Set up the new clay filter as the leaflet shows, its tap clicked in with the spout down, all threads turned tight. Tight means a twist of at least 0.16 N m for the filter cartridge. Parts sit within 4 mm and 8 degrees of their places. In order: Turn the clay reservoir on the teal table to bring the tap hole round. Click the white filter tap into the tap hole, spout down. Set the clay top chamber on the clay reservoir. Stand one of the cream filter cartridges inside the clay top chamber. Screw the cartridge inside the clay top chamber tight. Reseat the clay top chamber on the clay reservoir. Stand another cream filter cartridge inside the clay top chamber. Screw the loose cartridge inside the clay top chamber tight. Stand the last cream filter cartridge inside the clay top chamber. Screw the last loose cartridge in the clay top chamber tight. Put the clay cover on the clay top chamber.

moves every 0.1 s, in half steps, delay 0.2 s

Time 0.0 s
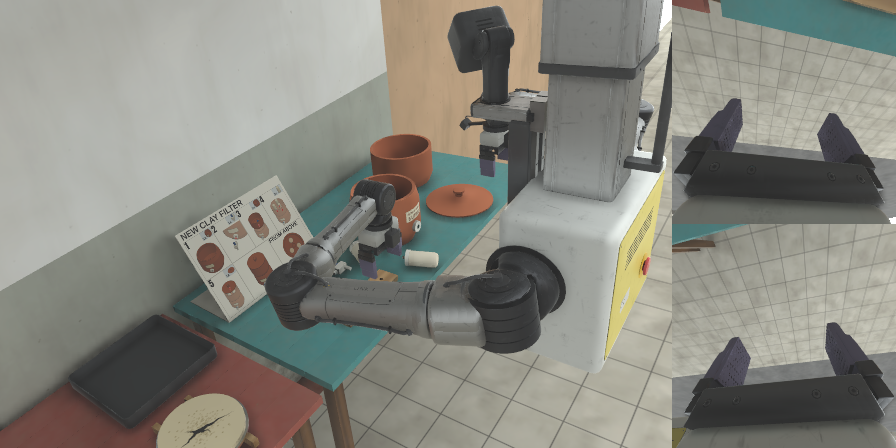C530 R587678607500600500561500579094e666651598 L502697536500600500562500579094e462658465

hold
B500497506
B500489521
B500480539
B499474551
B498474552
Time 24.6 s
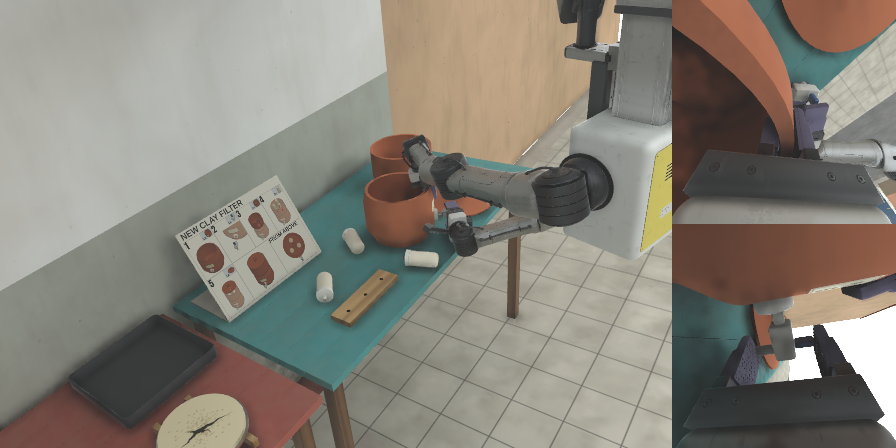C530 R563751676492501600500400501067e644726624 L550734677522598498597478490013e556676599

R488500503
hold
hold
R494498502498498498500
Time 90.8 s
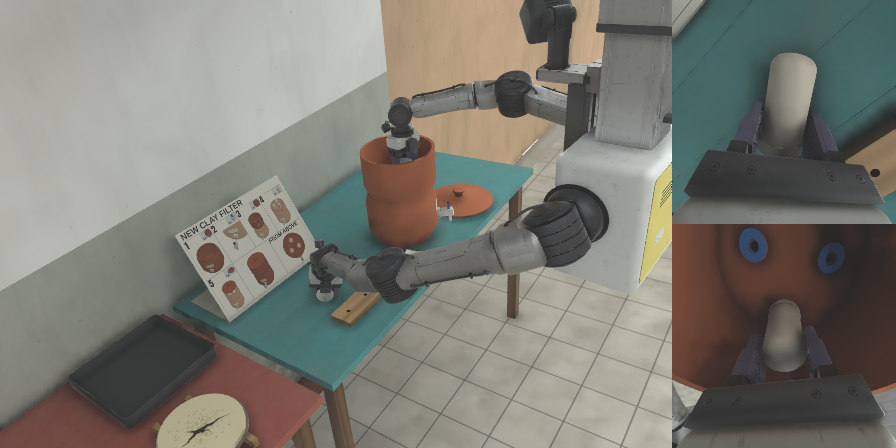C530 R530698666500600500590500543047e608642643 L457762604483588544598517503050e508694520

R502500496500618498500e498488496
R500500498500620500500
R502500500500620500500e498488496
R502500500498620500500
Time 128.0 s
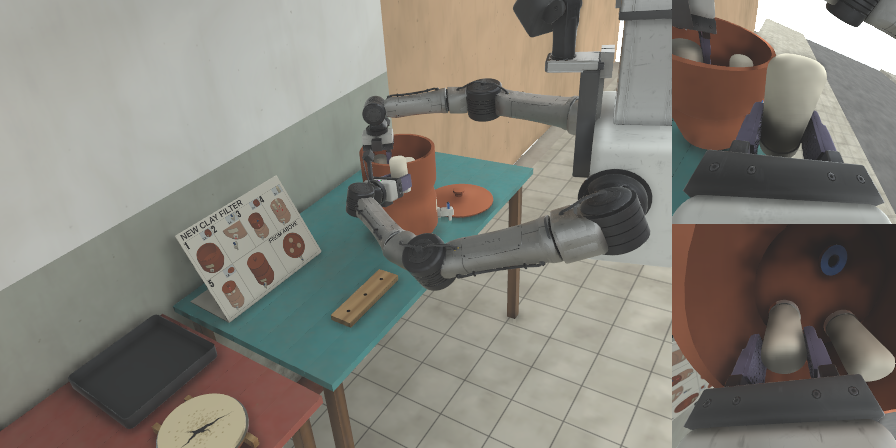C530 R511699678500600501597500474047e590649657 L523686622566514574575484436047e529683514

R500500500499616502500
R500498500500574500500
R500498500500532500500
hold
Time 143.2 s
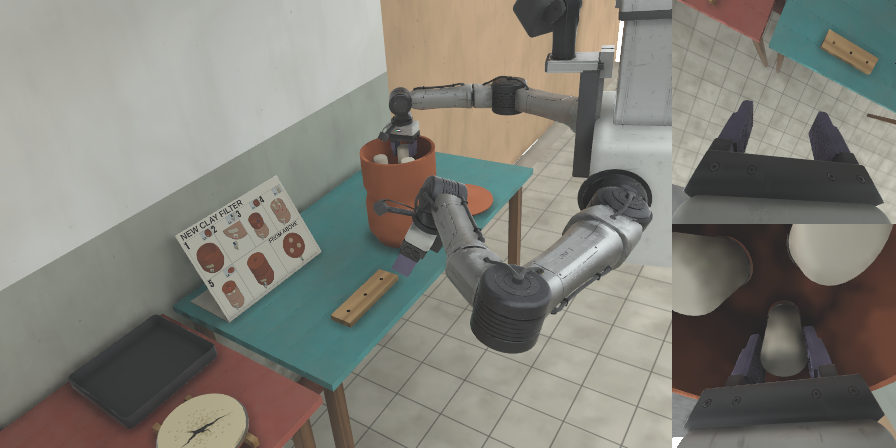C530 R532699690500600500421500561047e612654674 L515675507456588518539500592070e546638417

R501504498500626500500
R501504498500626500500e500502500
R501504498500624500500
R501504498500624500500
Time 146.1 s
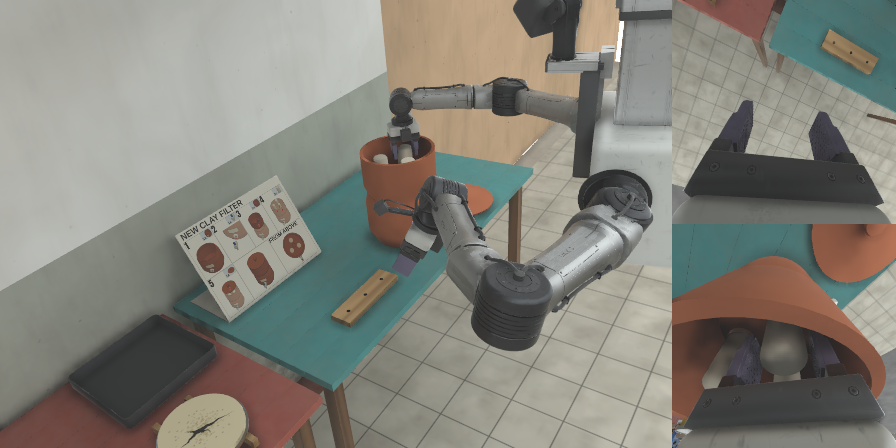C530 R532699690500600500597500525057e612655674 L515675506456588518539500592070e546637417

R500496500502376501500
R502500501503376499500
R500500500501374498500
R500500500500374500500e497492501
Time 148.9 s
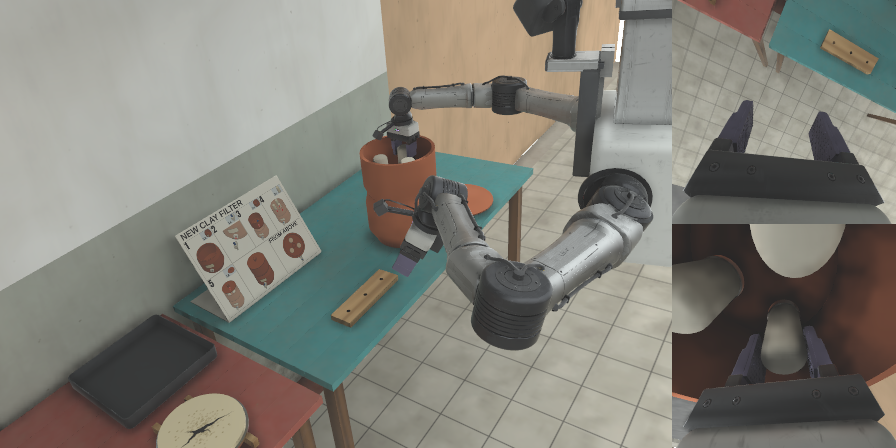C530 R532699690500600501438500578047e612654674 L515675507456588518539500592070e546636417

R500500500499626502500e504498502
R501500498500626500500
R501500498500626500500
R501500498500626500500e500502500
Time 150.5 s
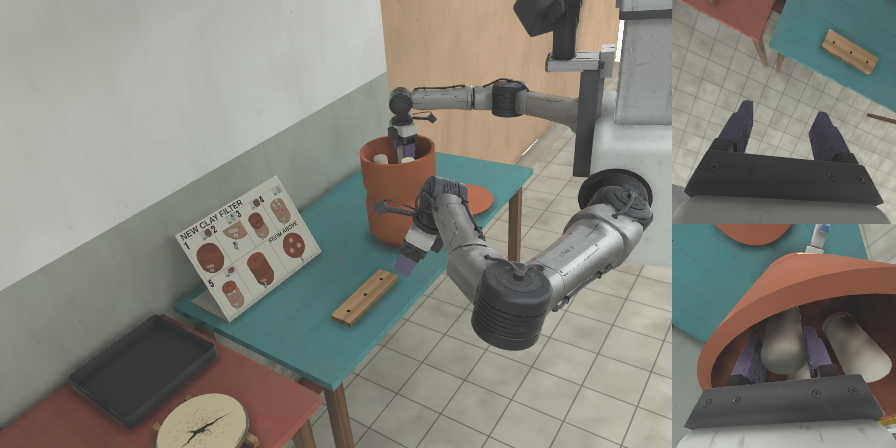C530 R532699690500600500535500406047e612656674 L515675507457588518539500592070e546637417

hold
hold
R498500499500498500509
R498500499500488500500
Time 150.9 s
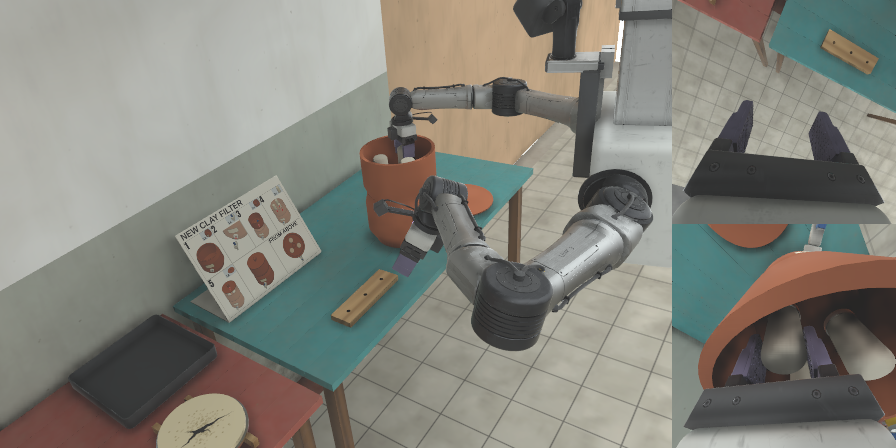C530 R532699690500600500534500406047e612655674 L515675506456588518539500592070e546637417

R500500500500448500500
R500500500500404500500
R500500500500380500500
R500500500500376500500e500498500
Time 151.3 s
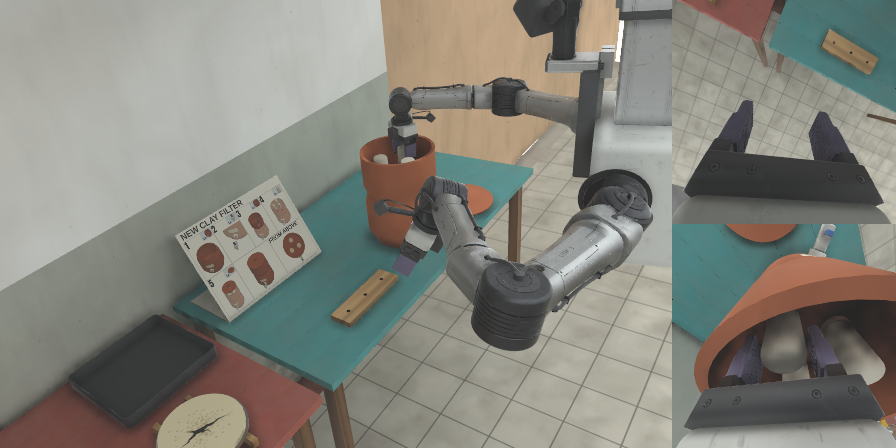C530 R532699690500600500556500417056e612655674 L515675507456588518539500592070e546637417

R500500500500374500500
R500500500500374500500
R500500500500374500500e502492501
R500500500500374500500
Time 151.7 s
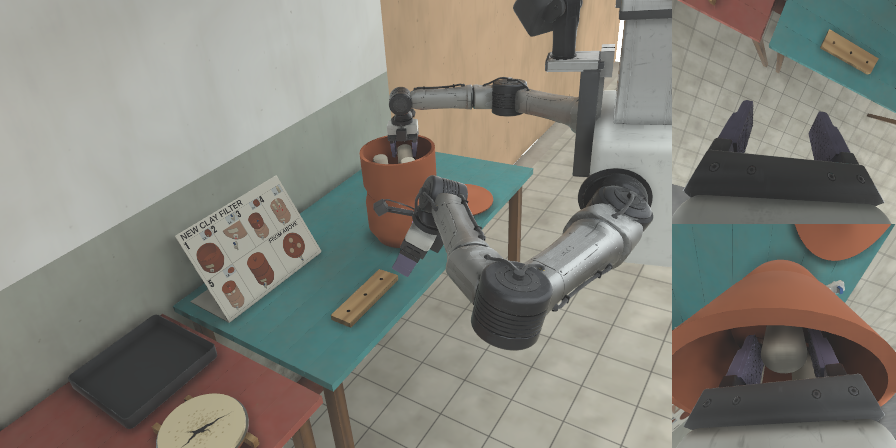C530 R532699690500600500600500502056e612655674 L515675507456588518539500592070e546636417

R500498500500374500500
R500498500500374500500
R500500500500376500500
R500500500502376501500e499492502
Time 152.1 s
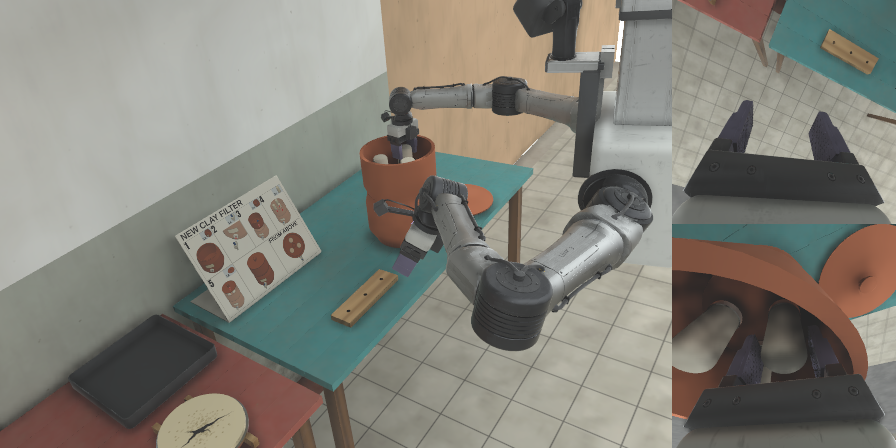C530 R532699690500600500569500572056e612655674 L515675507456588518539500592070e546637417

R500500500502376501500
R500498500500374500500
R500502500501374498500
R500500500501374498500
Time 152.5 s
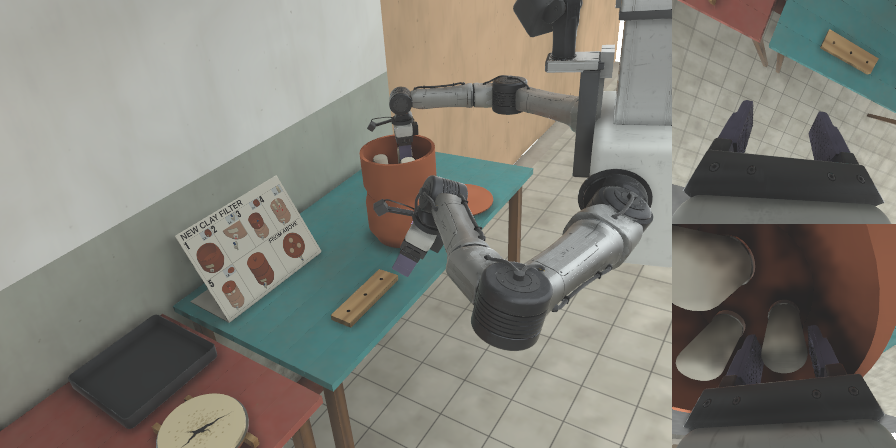C530 R532699690499600500488500599056e612654674 L515675507456588518539500592070e546637417

R500500500500374500500e504494500
R500500500500374500500
R500498500500374500500
R500500500500374500500
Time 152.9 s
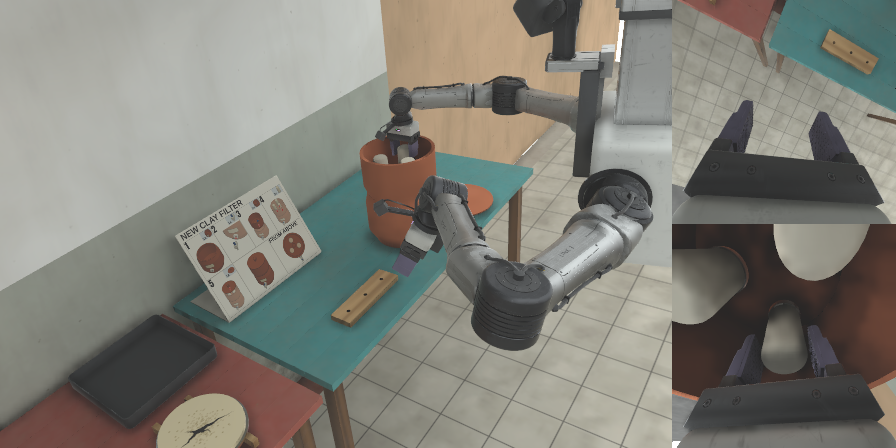C530 R532699690500600500410500543056e612653674 L515675507456588518539500592070e546636417

R500500500500376500500e504496500
R500500500502376501500
R500500500502374501500
R500502500500382500489
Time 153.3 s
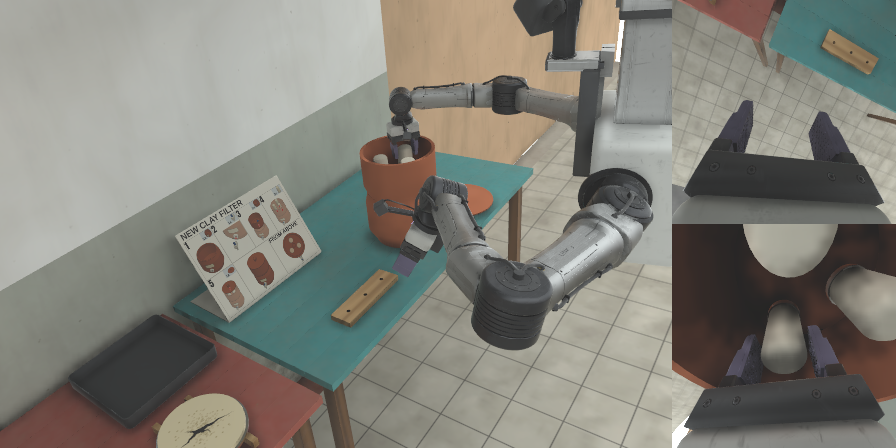C530 R532699690500600500406500467056e612654674 L515675506456588518539500592070e546636417

R500500500500426500500
R500498500500480500500
R500500500500546500500e502494501
R500500500500596500500
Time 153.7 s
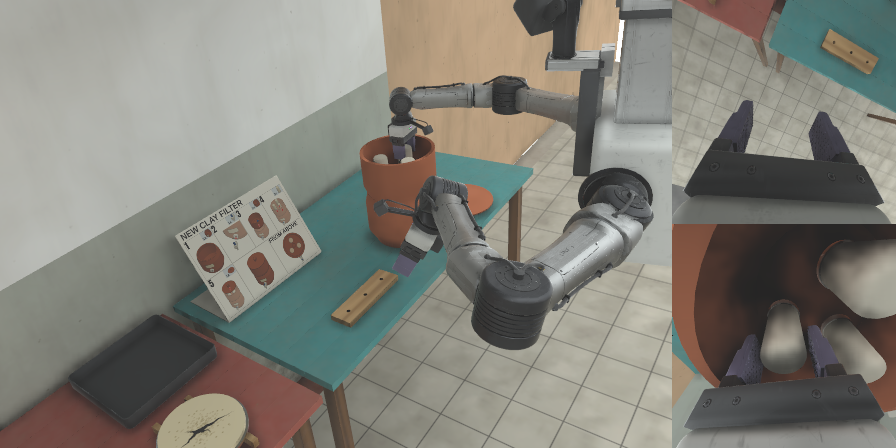C530 R532699690500600500446500416056e612654674 L515675506456588518539500592070e546636417

R500500500500620500500
R500500500500624500500
R500500500500626500500e500494500
R500500500499626502500
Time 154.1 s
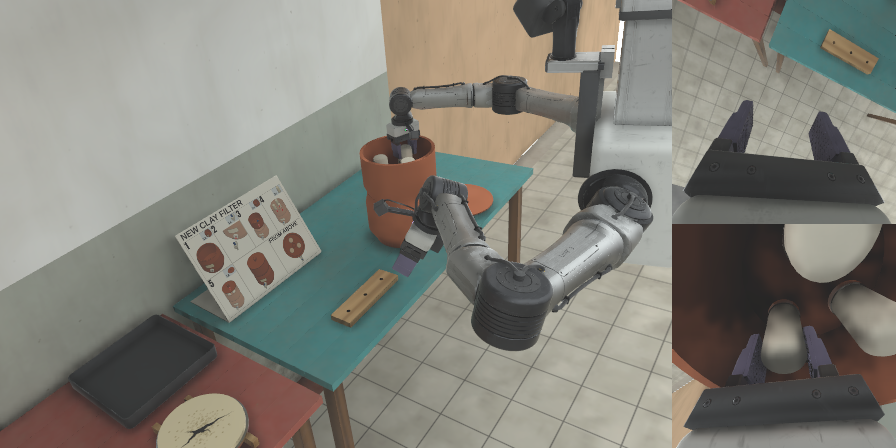C530 R532699690500600501405500467046e612654674 L515675506456588518539500592070e546637417

R500500500499626502500
R500500500500626500500
R500500500500626500500
R500500500499626502500e502500501
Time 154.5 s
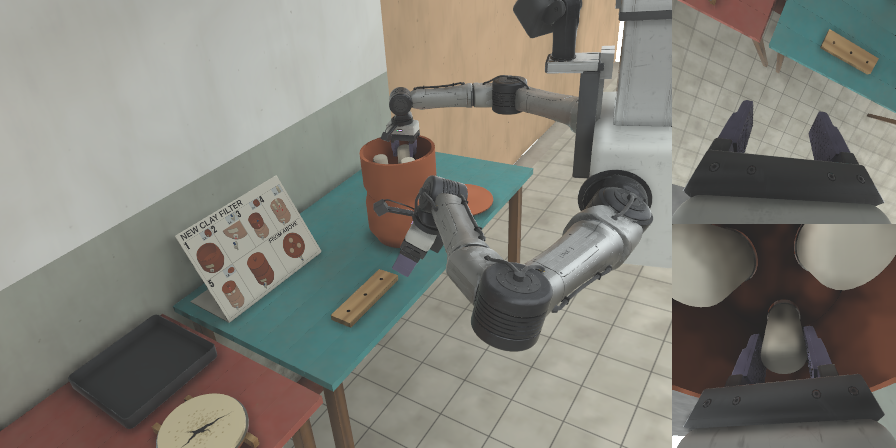C530 R532699690500600500415500553047e612654674 L515675506456588518539500592070e546637417

R500500500499624502500
R500500500500626500500
R500500500500626500500e500500500
R500500500500626500500
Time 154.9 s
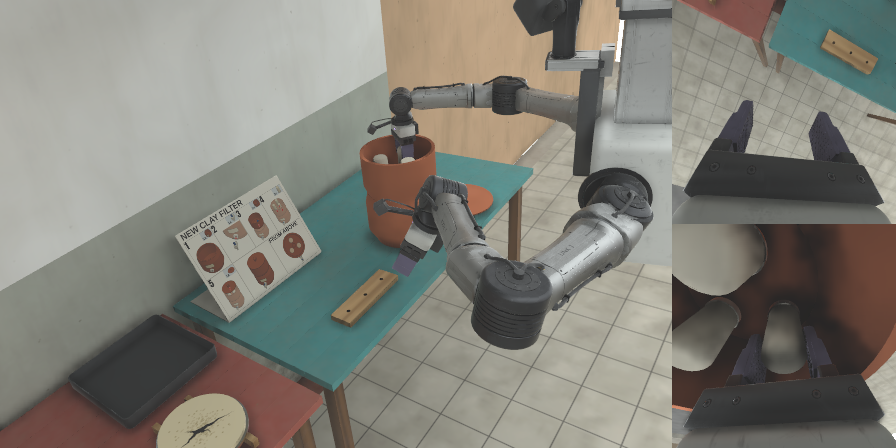C530 R532699690500600500488500599046e612654674 L515675507456588518539500592070e546636417

R500500500500626500500
R501500498499626502500
R501500498499626502500e501496503
R501500498500624500500
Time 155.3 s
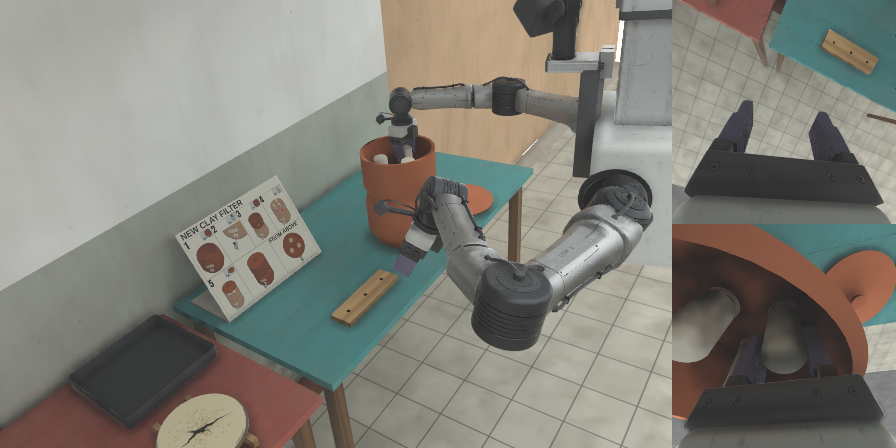C530 R532699690500600500578500563047e612655674 L515675507456588518539500592070e546637417

R501500498500624500500
R500500500499626502500
R500500500499626502500
R500500500499626502500e497500501
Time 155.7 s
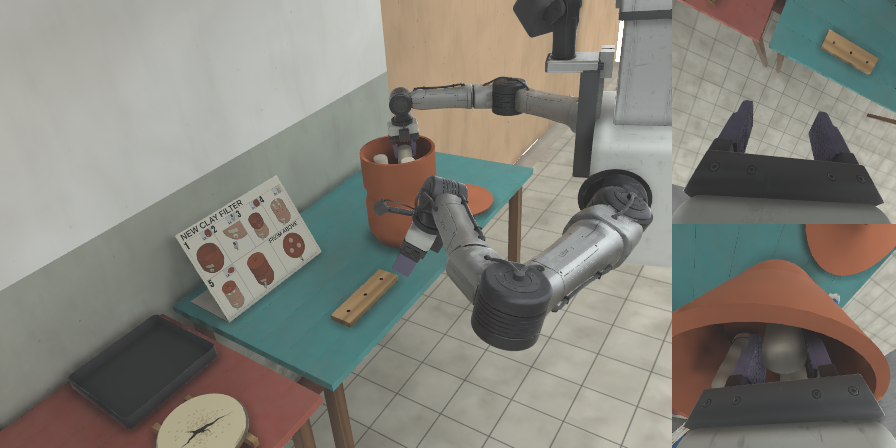C530 R532699690500600501598500479047e612655674 L515675507456588518539500592070e546637417

R500500500499624502500
R500500500499618502500
R500500500500576500500
R500500500500532500500
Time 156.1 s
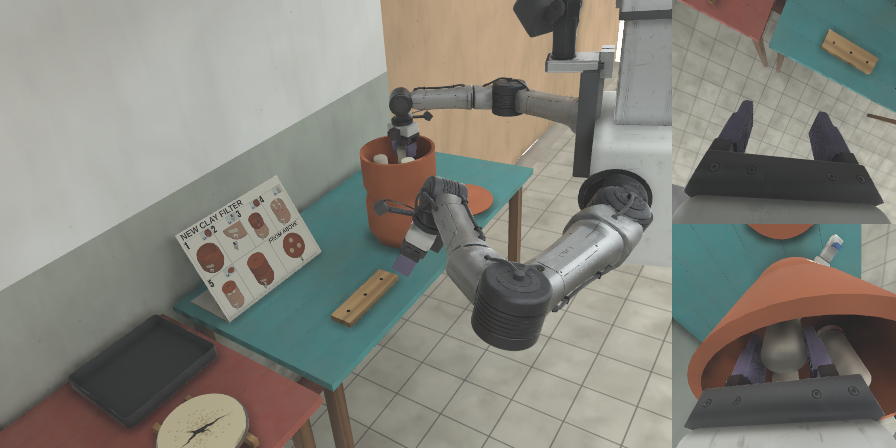C530 R532699690500600500555500417046e612655674 L515675507456588518539500592070e546637417

hold
hold
R500500500500498500510
R500500500500488500500
R500500500500450500500e497492501
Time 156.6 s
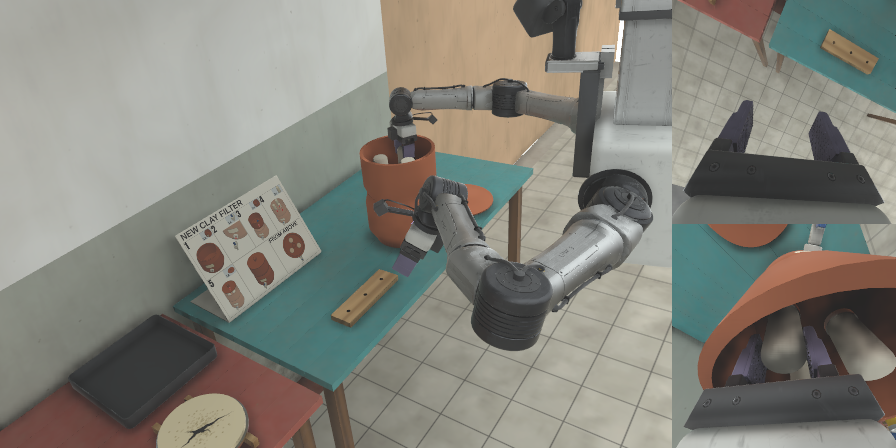C530 R532699690500600500534500406046e612656674 L515675507456588518539500592070e546637417

R500500500500408500500
R500500500500384500500
R501500498500380500500
R501500498500380500500e502496501
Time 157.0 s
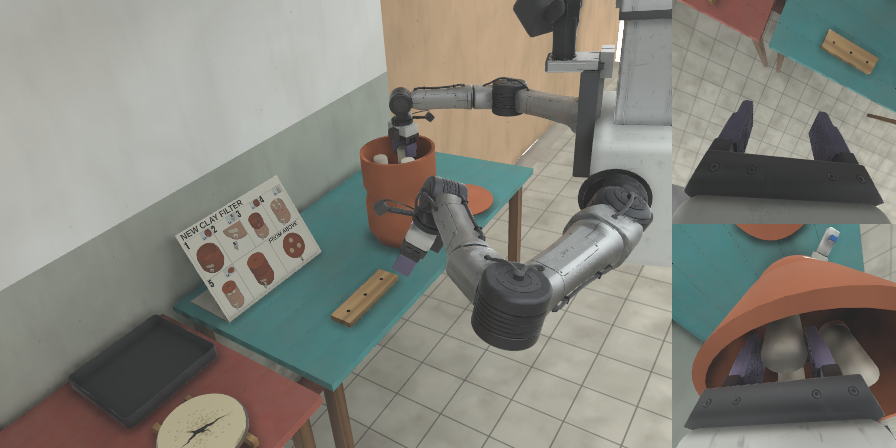C530 R532699690500600500563500422055e612655674 L515675507456588518539500592070e546637417

R500500500500380500500
R499498502500380500500
R500498500500380500500
R500498500500380500500e500494500
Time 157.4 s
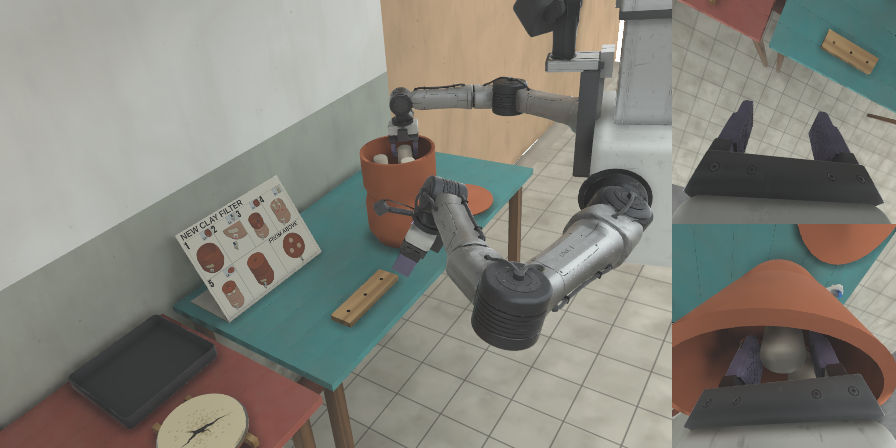C530 R532699690500600500600500497056e612655674 L515675507456588518539500592070e546637417

R500500500502380501500
R500500500502380501500
R500500500501380498500
R500500500501378498500e498494499
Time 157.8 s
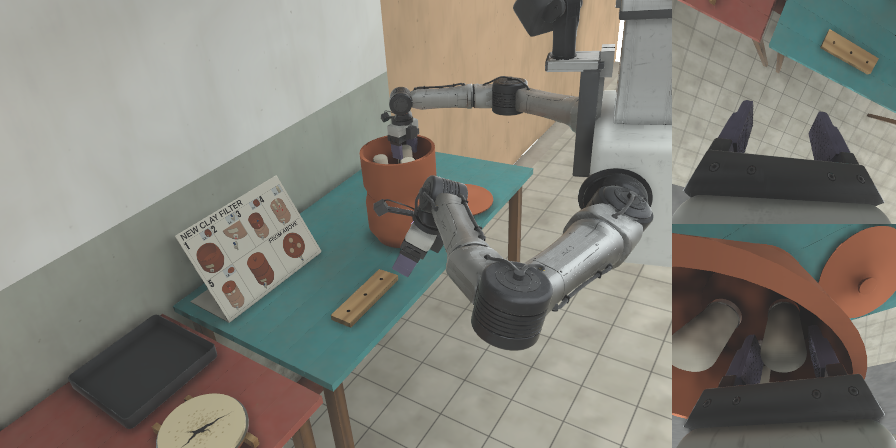C530 R532699690499600500560500580056e612655674 L515675507456588518539500592070e546636417

R498500499500378500500
R500498500500380500500
R500500500500380500500
R500500500500380500500e500496500
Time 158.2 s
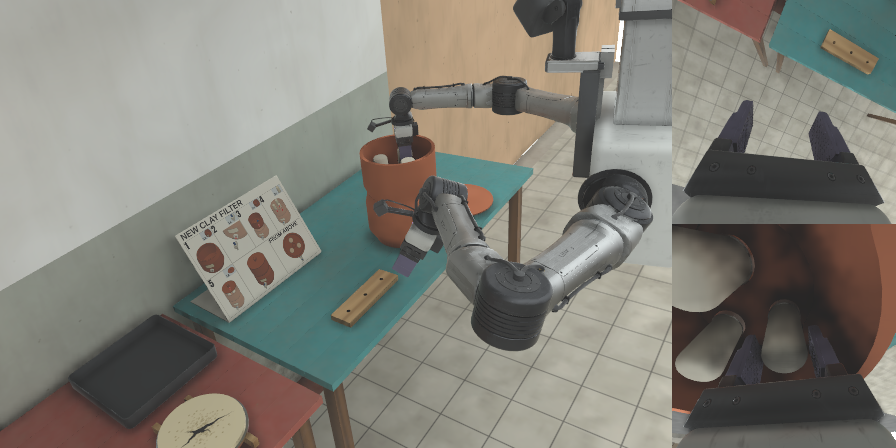C530 R532699690500600500489500599056e612654674 L515675506456588518539500592070e546637417

R500500500500380500500
R500498500502380501500
R500502500502388501488
R500500500500430500500e500496500
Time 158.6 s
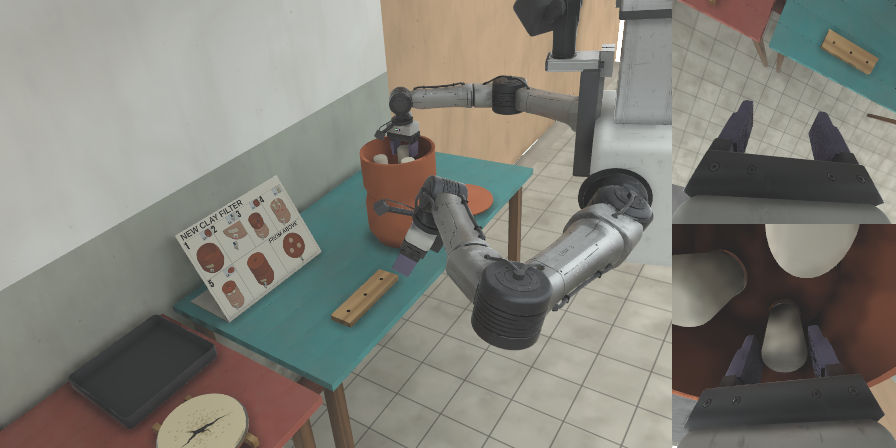C530 R532699690500600500418500557056e612654674 L515675507456588518539500592070e546636417

R500500500500482500500
R500498500500544500500
R500500500500590500500
R500502500500612500500e500496500
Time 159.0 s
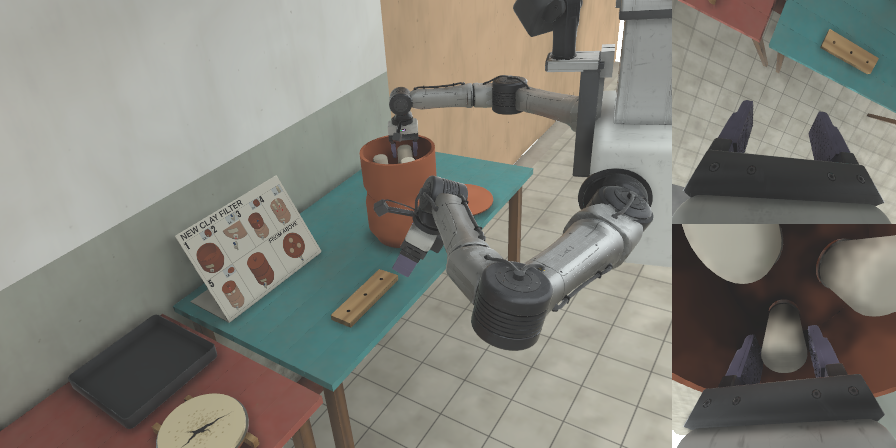C530 R532699690499600500401499513052e612654674 L515675507456588518539500592070e546637417

R500502500500616500500
R500502500500618500497
R500502500500618500500
R500502500500616500500
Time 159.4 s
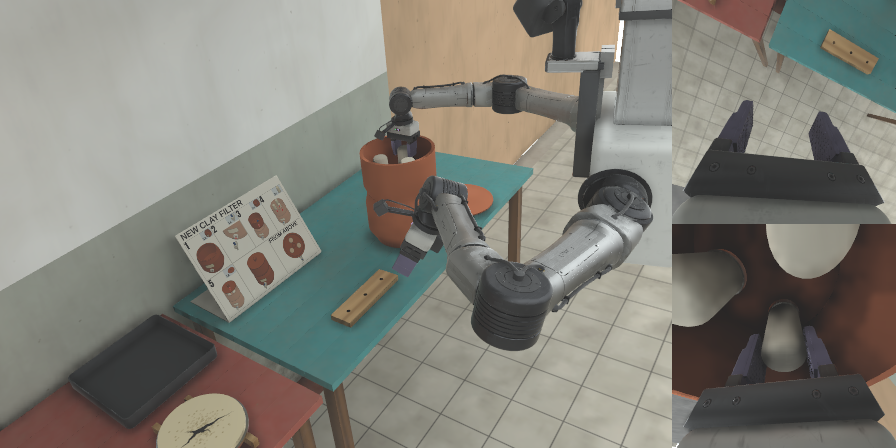C530 R532699690500600500431500572047e612653674 L515675507456588518539500592070e546637417

R500502500499618502500e502502501
R500502500499618502500
R501502498499618502500
R501502498498616499500e503500499
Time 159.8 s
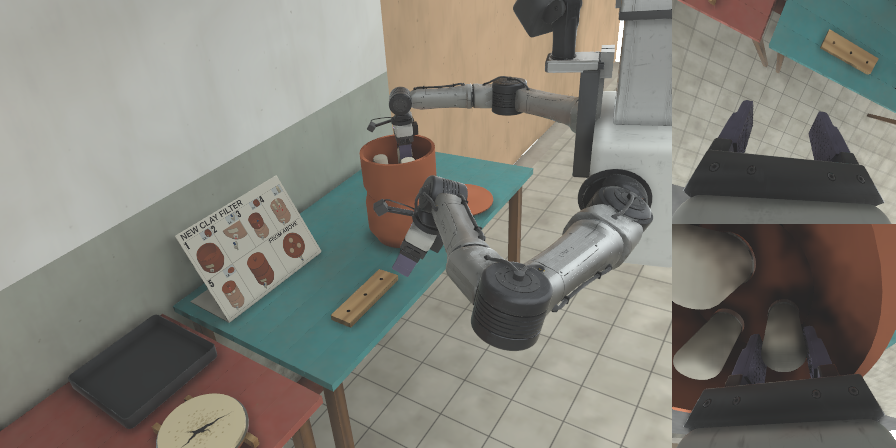C530 R532699690500600501507499600047e612654674 L515675507456588518539500592070e546637417

R501502498497616501500
R501502498499618502500
R501502498499618502500
R501502498499618502500e499500502
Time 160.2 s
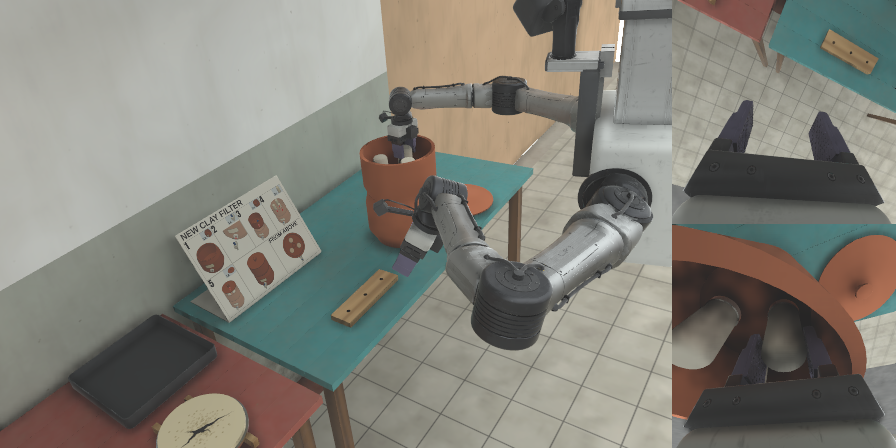C530 R532699690500600500579500562047e612654674 L515675507456588518539500592070e546636417

R501502498499616502500
R501502498499618502500
R501502498499618502500
R500502500499620502508e502500501
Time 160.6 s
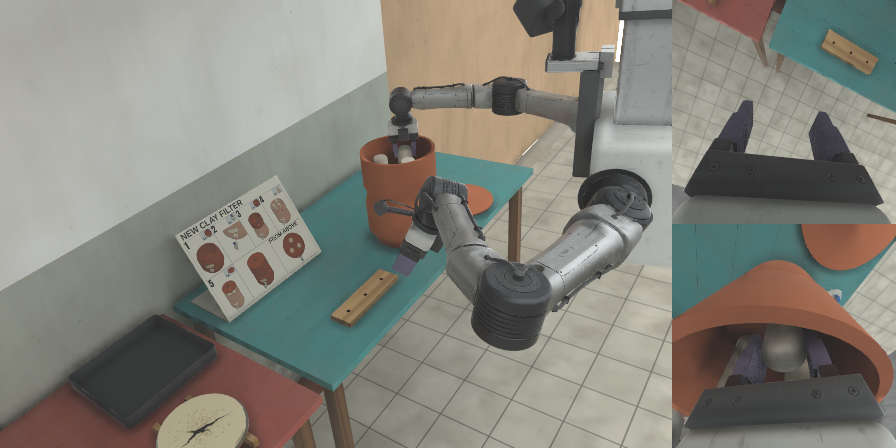C530 R532699690500600501599500483047e612655674 L515675507456588518539500592070e546637417

R501502503500612500506
R503500504500574500500
R502500501500532500500
hold
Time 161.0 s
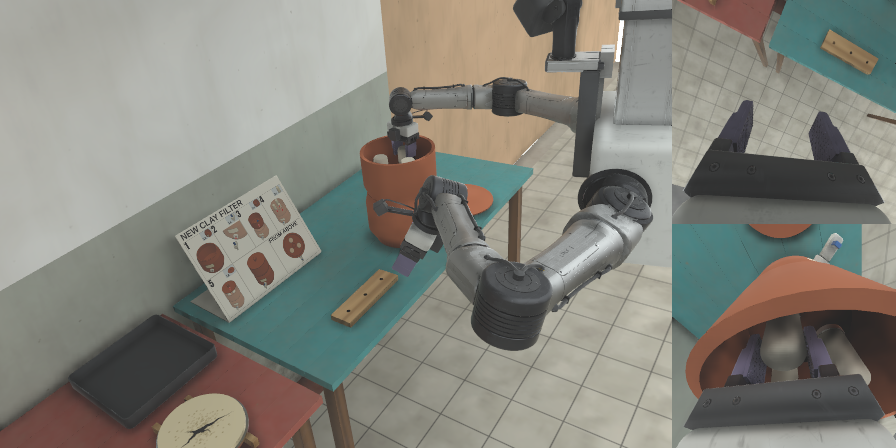C530 R532699690500600500556500417047e612655674 L515675507456588518539500592070e546637417

hold
hold
hold
R500500500500502500511
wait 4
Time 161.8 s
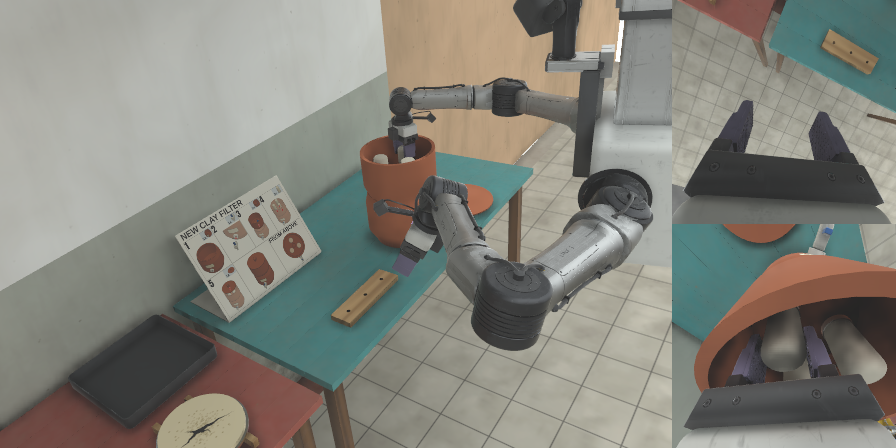C530 R532699690500600500545500411047e612656674 L515675507456588518539500592070e546637417

hold
R500494500500492500500
R500480500500478500500
R503454504500456500500
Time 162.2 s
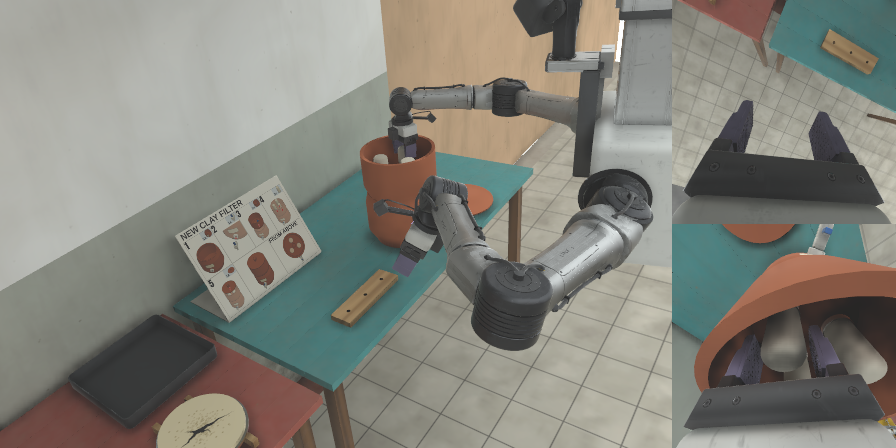C530 R532699690500600500544500410058e612656674 L515675507456588518539500592070e546637417

R507428508500432500500
R524418523500418500510e518458509
R551424542500416500500e539460521
R578450558500420500500e565476531
